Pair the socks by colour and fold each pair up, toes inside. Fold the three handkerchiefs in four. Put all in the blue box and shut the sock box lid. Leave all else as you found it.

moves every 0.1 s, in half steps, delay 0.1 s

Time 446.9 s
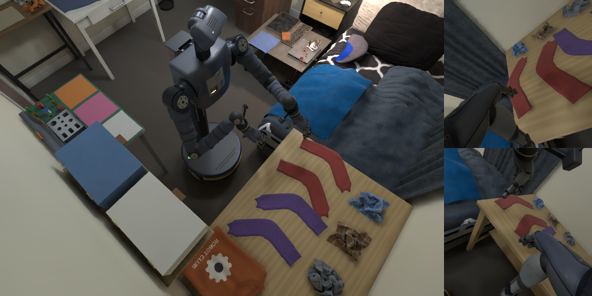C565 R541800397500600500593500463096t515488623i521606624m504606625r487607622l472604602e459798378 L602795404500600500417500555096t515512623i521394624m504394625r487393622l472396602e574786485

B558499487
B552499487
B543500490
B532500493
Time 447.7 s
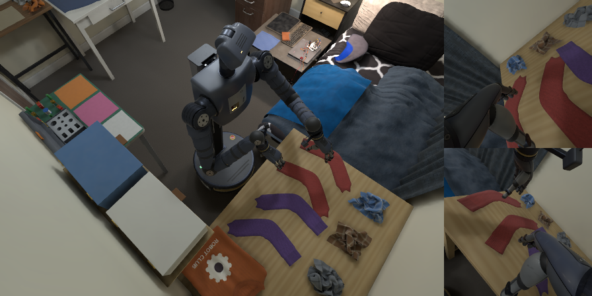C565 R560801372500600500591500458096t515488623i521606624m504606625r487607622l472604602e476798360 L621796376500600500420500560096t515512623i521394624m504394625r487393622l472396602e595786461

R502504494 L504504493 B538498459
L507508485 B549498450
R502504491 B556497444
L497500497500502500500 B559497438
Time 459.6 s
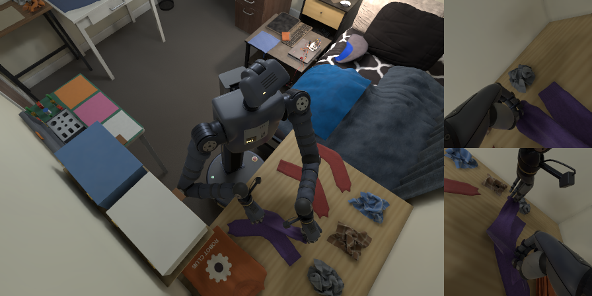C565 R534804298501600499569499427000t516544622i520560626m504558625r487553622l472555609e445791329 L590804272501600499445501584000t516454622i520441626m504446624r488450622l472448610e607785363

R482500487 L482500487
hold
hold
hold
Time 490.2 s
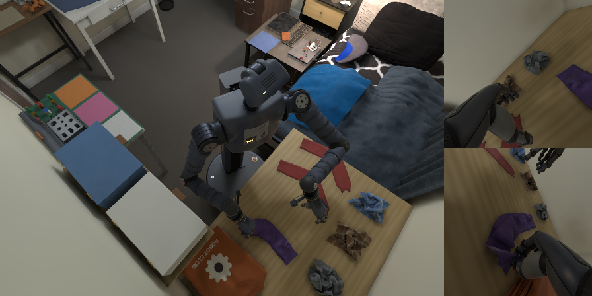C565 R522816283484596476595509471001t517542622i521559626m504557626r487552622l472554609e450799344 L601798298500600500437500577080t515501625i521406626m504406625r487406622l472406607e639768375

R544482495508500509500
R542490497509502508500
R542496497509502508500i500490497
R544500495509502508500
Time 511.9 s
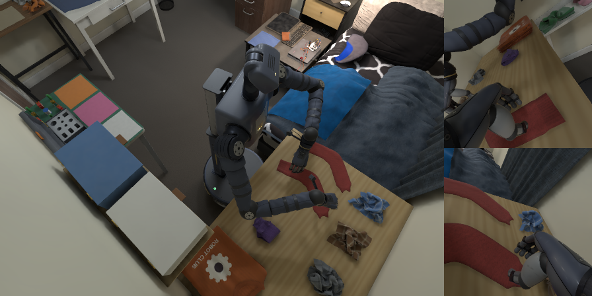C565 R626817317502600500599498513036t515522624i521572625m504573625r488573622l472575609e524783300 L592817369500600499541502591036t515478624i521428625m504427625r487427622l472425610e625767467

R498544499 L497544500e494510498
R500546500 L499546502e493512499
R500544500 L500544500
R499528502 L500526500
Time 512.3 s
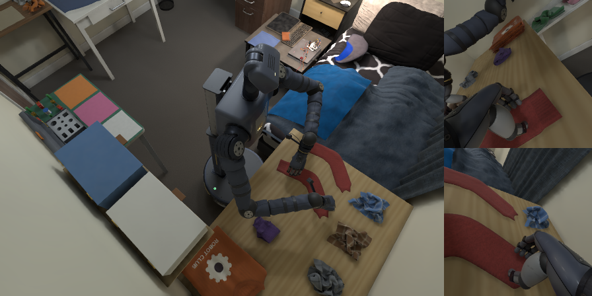C565 R627827317502600500599498514036t515522624i521572625m504573625r488573622l472575609e523785302 L592827368499600499546501589036t515478624i521428625m504427625r487427622l472425610e624769466

L500508500
hold
Rt500499501
Rt500502501i500498501m500497501r500497500l501497500 Lt500498500i500502500m500503500r500502500l500502500
Rt501511498i500495499m500497499r500495500l501495500 Lt500490498i500505499m500502500r500506500l500506500
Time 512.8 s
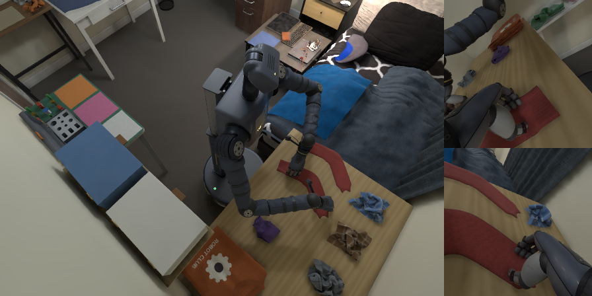C565 R626829317502600500599498514035t515522624i521572625m504572625r488573622l472575609e523786303 L592829368500600499546501589036t515478624i521428625m504427625r487427622l472425610e623770466

Rt502524493i500487497m500493498r500494500l500494500 Lt502479495i500511498m500505499
Rt503527491i500486496m500492497r500495500l500495500 Lt503473492i499514497m500506498r500504500l500504500
Rt501512497i500493499m500495500r500496500l500496500 Lt501485495i499509498r500503500l500503500
Rt500499502r500496500l500496500 Lt500497500m500504500r500504500l500504500
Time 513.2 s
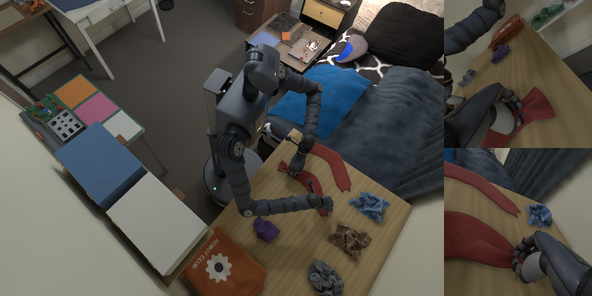C565 R626830317502600500599498514002t517545618i521560623m504564623r488565622l472567609e523786303 L592830368499600499546502589004t517456619i520439623m504434623r488434622l472432610e623770466

Rt499495503i500500501r500496500l500496500 Lt499504502i500501500m500502501r500504500l501504500
Ri500499501m500499501r500496500l500496500 Lt500502502i500502500m500502501r500504500l501504500
Rt499496502i500500501r500496500l500497500 Lt500499500i500503500m500502500r500503500l500503500
Rt500499501i500499500m500498500l500497500 Lt500496499i500504500m500503500r500503500
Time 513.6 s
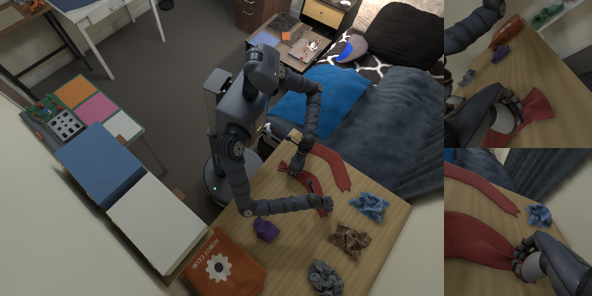C565 R626830317502600500599498514007t516540622i521560624m504563624r488560622l472562609e523786303 L592830368499600498546502589005t516458621i520441624m504437624r487439622l473437610e623770466

Rt500506498i500496498m500496499r500497500l500497500 Lt501489496i500508498m500505499l500502500
Rt501510496i500494498m500496499 Lt501486494i500510496m500505498r500502499l500502500
Rt502518492i499490497m500494498 Lt502481491i500513495m500507498r500502499l500503500
Rt502520490i499488496m500494498 Lt502480490i500514495r500502500
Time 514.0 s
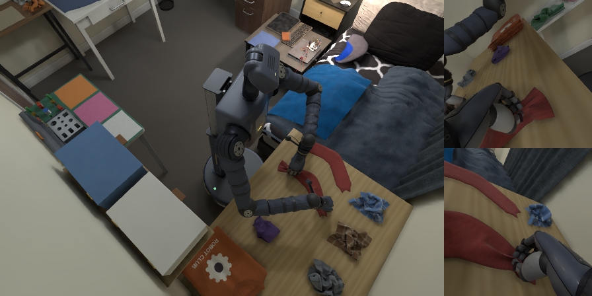C565 R626830317502600500599498514001t516543621i521558623m504559624r488558622l472560609e523786303 L592830368499600498546502589001t517456620i520441624m504440624r488441621l472439610e623770466

Rt503520490i499487495m500494498r500499500l500499500 Lm500506498r500502500
Rt503521490i500486495m500494498r500498500l500498500 Lt502480490i499515495m500506498r500502500l500502500
Lt502479490i499516494m500507498r500502500
Rt503522489i500485494m501493498r500498500l500498500 Lr500502500l500502500
Ri499484494 Lt502478489i499517493m501507497r500502500l500502500
Rt503523489 Lm501508497r500502500
Rm500493497r500499500l500499500 Lt502477488i499518493
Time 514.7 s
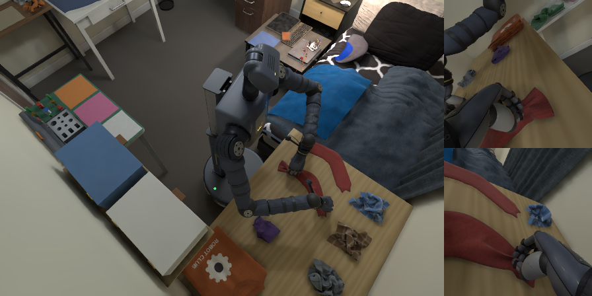C565 R626830317502600500599498514000t516543621i521558625m504557624r488555622l472557609e523786303 L592830368499600498546502589000t517456621i521441625m504442624r487446622l472444610e623770466

Rt503524488i499483494r500498500
R501500498i499482493m500492497l500498500 L500502500r500501500l501501500
R503490500 L502490501
R502476501t503525487r500499500 L502476501i498519493r500501500
R503464503i500482493m501492497 L504464501m500508497
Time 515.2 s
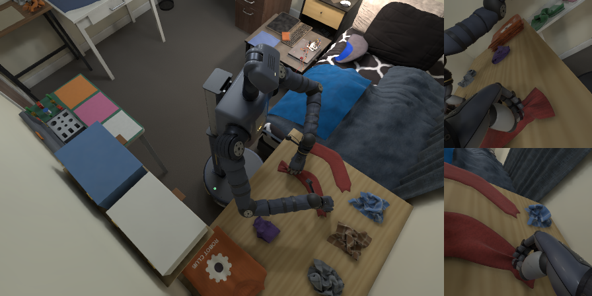C565 R627828317502600500599498514000t516543622i520558625m504556624r488553622l472555609e523786303 L592828368499600499546502589000t518455621i522441625m504443624r487447622l473445610e623770466

R503458505 L506458502t502476488r500501500l500501500
R506456508l501499500 L509456505r500501500
R509458511r500499500 L511460509i497520492m501508497r500501500l500502500
R512464513t502526487i498481492m500492496 L513464509t501476487r500501500
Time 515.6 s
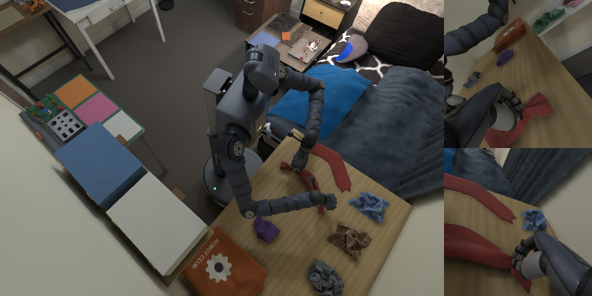C565 R627819318502600500599498514000t517543622i522558625m505556625r488552622l472554609e525784302 L594819369500600498546502589000t518455622i522441626m503444624r487448622l473446610e625766467

R513472516 L517472514t502476487m501507497r500501500
R519476521 L523476520i501522491r500501500
R528478529m500491496l500499500 L530480526r500501500
R537482537 L539482534
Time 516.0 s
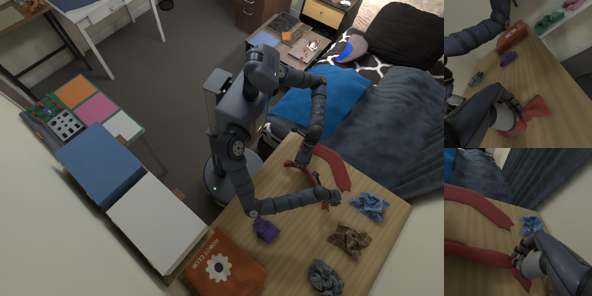C565 R632813324502600500599498514000t517544622i523558626m504556625r488551622l473553609e531782303 L599813374500600499546501589000t515454621i516441626m504445625r487449622l473447610e627761473

R543484539t502526486r500499500 L546484542
R547486543i496481492 L549486547
R549488545 L550490549
R549492545 L550494546
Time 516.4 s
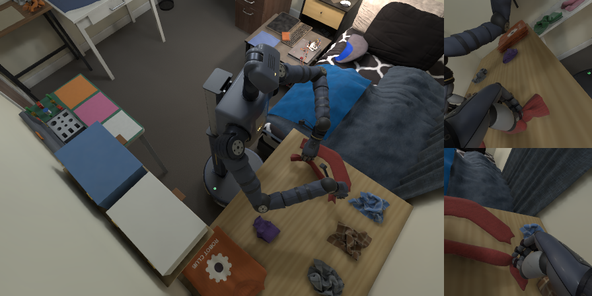C565 R641810332502600500599498514000t515546622i520558626m504552623r488551622l473553609e540781308 L608810382500600498546502589000t515454621i516441626m504445625r487449622l473447610e627756481

R547496543 L547496543
R543500539i501479492 L544500541
R540502537 L541504538
R537506534 L540508537e491482529
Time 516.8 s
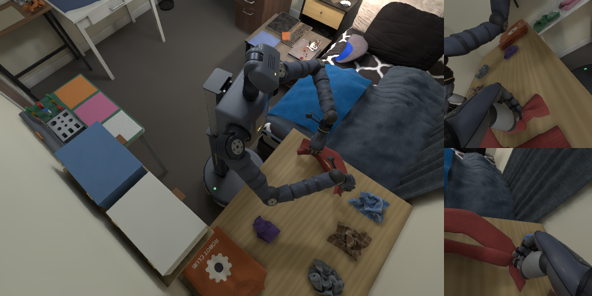C565 R652809342501600500599499514000t516546622i521558626m504552624r488550622l473553609e552778317 L619809393499600498546502589000t515454621i516441626m504445625r487449622l473447610e624751491

R535510533t503525487m501494497r500499500l500499500 L538510535
R534512532 L535512533
R531514529 L531514529
R528514526 L528514526
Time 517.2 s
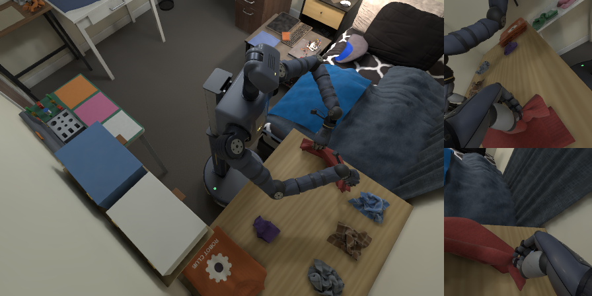C565 R659812348501600500599499514000t516546622i521558626m504553624r488550622l473552609e557776322 L626812399499600498546502589000t515454621i516441626m504445625r487449622l473447610e622749495

R524514524m500493497 L524514524
R520512520i498479491e518488516 L521514521
R515510516e515486507 L517512517
R508506509t504525486i501478491e509492502 L511506509
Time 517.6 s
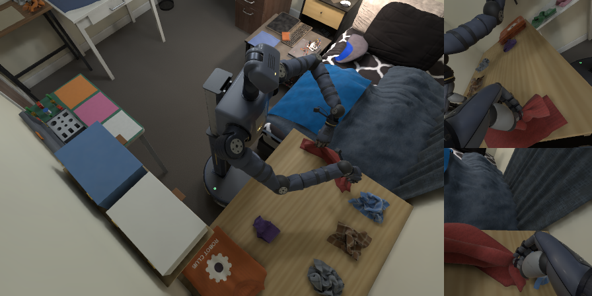C565 R664815353502600500599498514000t514546622i516559626m503552624r488549622l473552609e562774327 L632815404499600498546502589000t515454621i516441626m504445625r487449622l473447610e621748497

hold
hold
hold
R500500500 L500500500
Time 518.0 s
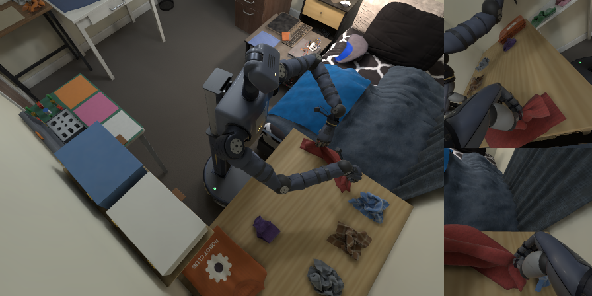C565 R664815354502600500599498514000t514546622i516559626m503552624r488549622l473552609e563773328 L633815405499600499546502589000t515454621i516441626m504445625r487449622l473447610e620748497

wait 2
R501482498e506488490 L500484500
R503464500e510476479 L500466500
R504454501e512474484 L503454500
R505452504 L504450501
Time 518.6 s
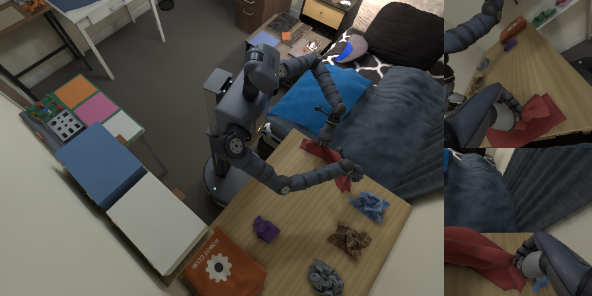C565 R665811354502600500599498514000t514546622i516559626m503552624r488549622l473552609e564770325 L633812405499600499546502589000t515454621i516441626m504445625r487449622l473447610e621747498

R509456505 L510456503
R513464509e520472499 L513466506
R520476514e523466501 L522476508
R527486518e528462511 L528486513
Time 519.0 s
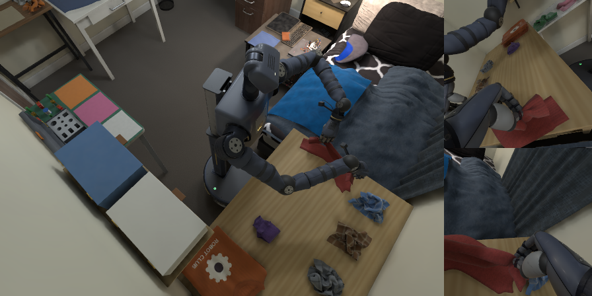C565 R667802355502600500599498514000t514546622i516559626m503552624r488549622l473552609e567765325 L635802406500600499546502589000t515454621i516441626m504445625r487449622l473447610e621744499

R534492524e534456522 L536492520
R540494527e535454533 L542494525
R539494525e533456539 L539496525
R530496520e527464533 L530498520
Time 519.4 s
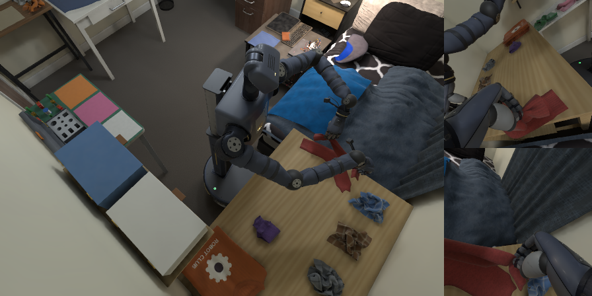C565 R674800360502600500599498514000t514546622i516559626m503552624r488549622l473552609e574756329 L642800410499600499546502589000t515454621i516441626m504445625r487449622l473447610e621742500

R516498512e514478520 L518500510
L506500502
R500500497
hold
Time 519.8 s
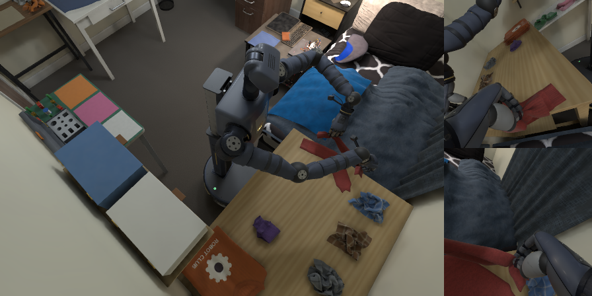C565 R679800363502600500599498514000t514546622i516559626m503552624r488549622l473552609e578750334 L647800413499600498546502589000t515454621i516441626m504445625r487449622l473447610e621742500

hold
hold
hold
hold
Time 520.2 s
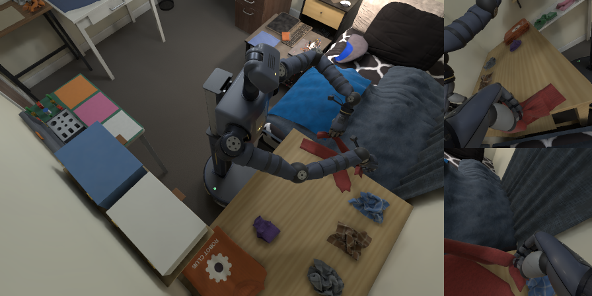C565 R679800363502600500599498514000t514546622i516559626m503552624r488549622l473552609e578751334 L647800413499600499546502589000t515454621i516441626m504445625r487449622l473447610e621742500

hold
hold
R502506501 L502506501
R504514501 L505514504
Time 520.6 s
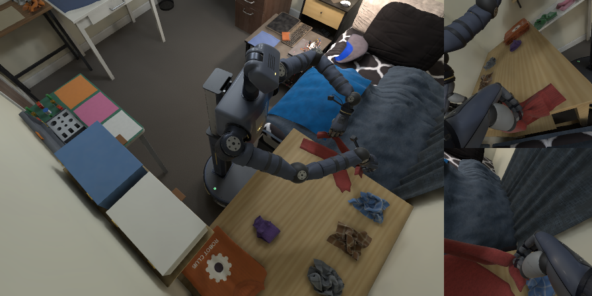C565 R679800363502600500599498514000t514546622i516559626m503552624r488549622l473552609e578751334 L647800413499600499546502589000t515454621i516441626m504445625r487449622l473447610e621742500

R506520502e505494510 L505520504
R504520501e505492507 L502520504
R503520500e503496508 L500522503
R500522500e500502506 L500522500
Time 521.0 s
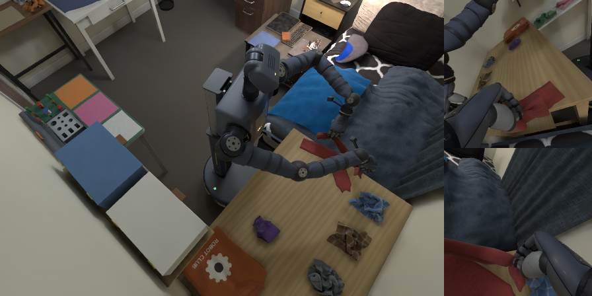C565 R680804363502600500599498514000t514546622i516559626m503552624r488549622l473552609e578750336 L648804413499600499546502589000t515454621i516441626m504445625r487449622l473447610e621743500

R494522495e497506492 L493522496
R487520491e493510478 L487520491
R478520486e489510464 L480520486
R475520483e486506459 L475520483
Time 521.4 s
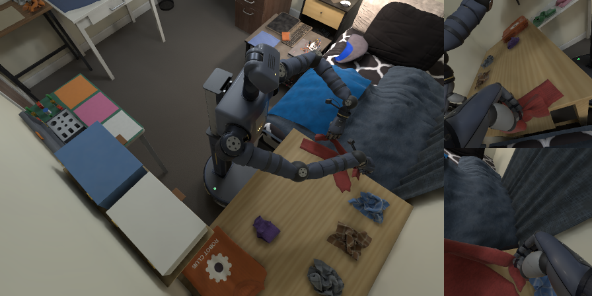C565 R678808362502600500599498514000t514546622i516559626m503552624r488549622l473552609e578751334 L646808413499600499546502589000t515454621i516441626m504445625r487449622l473447610e621745499

R475520483e486504461 L473520485
R476522485e486506467 L475522486
R475524486 L478522486
R478524486 L478522486
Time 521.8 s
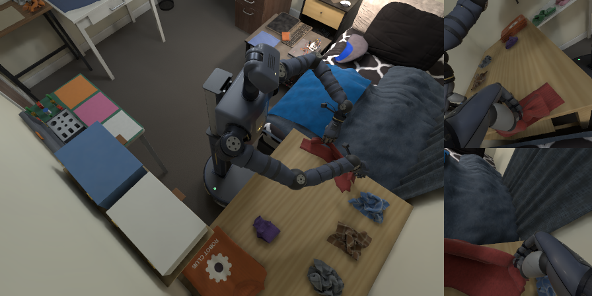C565 R672814358502600500599498514000t514546622i516559626m503552624r488549622l473552609e573753324 L640814409499600499546501589000t515454621i516441626m504445625r487449622l473447610e620748498

R478522486 L478522486
R478522486 L478522486
R479522487 L479524487
R484522488 L481522489
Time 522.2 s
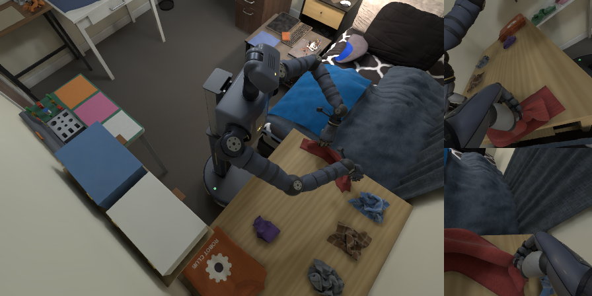C565 R668819355502600500599498514000t514546622i516559626m503552624r488549622l473552609e570757320 L636819406499600499546501589000t515454621i516441626m504445625r487449622l473447610e620750496

R485522490 L484522491
R487522491 L488522492
R490520494 L491520495
R493518496 L493520496
